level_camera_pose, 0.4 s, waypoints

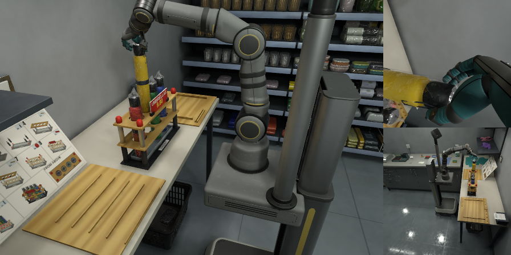R -202 223 958, 19 75 63, -95 -3 32, 49, tips 13 8 104, 18 69 105, 4 70 105. Base. Camera 1524, -1 51 86, 100 2 0
R450556489519575563405497532049t500500500i500500500m500500500 B500500500

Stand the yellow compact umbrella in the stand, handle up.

R449585489519575563405497532034t500518498i499490499m501494499
